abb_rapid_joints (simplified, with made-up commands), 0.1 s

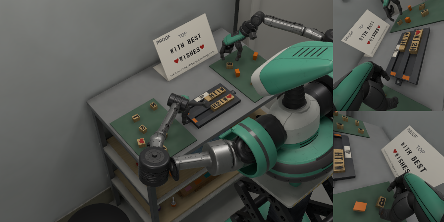R joints 84 58 -74 87 102 -60 -19, 576 -222 914, -11 11 -99, 71 71 -1, 28, tips 15 17 124, 15 77 125, 6 43 74, -10 40 66, -21 39 59. L joints 129 72 -125 131 79 -44 22, 433 160 920, 0 0 -100, -75 66 0, 28, tips 16 -17 124, 15 -77 125, 6 -43 74, -10 -41 65, -21 -39 59. Torso joints 217. Base. Camera -522 901 2315, 55 -38 -75, -61 -79 -5
T_ROB_R: MoveAbsJ [83.5,57.7,-73.6,86.6,101.6,-60.4,-19.2], v10, fine, tool0;
T_ROB_R: g_MoveTo 28.4;
T_ROB_R: Set_thumb [15.3,16.8,124.5];
T_ROB_R: Set_index [15.1,77.1,125.2];
T_ROB_R: Set_middle [6.3,43.5,74.1];
T_ROB_R: Set_ring [-10.0,40.3,65.7];
T_ROB_R: Set_little [-21.3,39.0,59.5];
T_ROB_L: MoveAbsJ [128.6,72.3,-125.0,131.4,79.4,-44.0,21.5], v10, fine, tool0;
T_ROB_L: g_MoveTo 28.4;
T_ROB_L: Set_thumb [15.6,-16.6,124.4];
T_ROB_L: Set_index [15.3,-77.0,125.2];
T_ROB_L: Set_middle [5.8,-43.2,74.0];
T_ROB_L: Set_ring [-10.2,-40.7,65.5];
T_ROB_L: Set_little [-21.4,-38.5,59.4];
Set_torso [217.1];
Set_base [0.0,0.0,0.0];

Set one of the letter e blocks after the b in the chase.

T_ROB_R: MoveAbsJ [84.5,59.7,-74.9,92.8,93.8,-57.2,-15.2], v300, fine, tool0;
T_ROB_R: g_MoveTo 28.5;
T_ROB_R: Set_thumb [15.4,16.7,124.5];
T_ROB_R: Set_index [15.1,77.2,125.2];
T_ROB_R: Set_middle [6.3,43.5,74.2];
T_ROB_R: Set_ring [-10.1,40.6,65.3];
T_ROB_R: Set_little [-21.0,38.9,59.5];
T_ROB_L: MoveAbsJ [128.6,72.3,-124.9,131.5,79.3,-44.0,21.6], v10, fine, tool0;
T_ROB_L: g_MoveTo 28.2;
T_ROB_L: Set_thumb [15.7,-16.9,124.4];
T_ROB_L: Set_index [15.3,-76.1,125.2];
T_ROB_L: Set_middle [5.8,-43.5,73.2];
T_ROB_L: Set_ring [-10.2,-40.7,65.2];
T_ROB_L: Set_little [-20.9,-38.6,59.2];
